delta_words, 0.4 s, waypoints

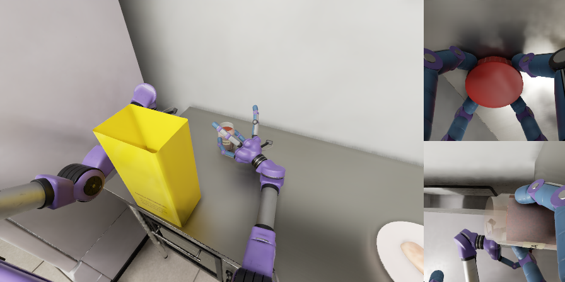R 48 560 676, -55 -16 82, -67 67 -31, 185, tips 0 -148 155, 56 -5 179, -4 57 179, -139 0 161. L -294 651 720, 0 100 0, 98 0 -19, 70, tips 0 45 178, 46 0 178, 0 -44 178, -44 0 178. Camera 668, -4 67 74, 100 6 0

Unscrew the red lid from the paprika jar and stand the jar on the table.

R right 0 tipaway 0 close 51t500550524i499505500m504499500r543500518 L right 0 open 1t500502500i502500500m500498500r498500500
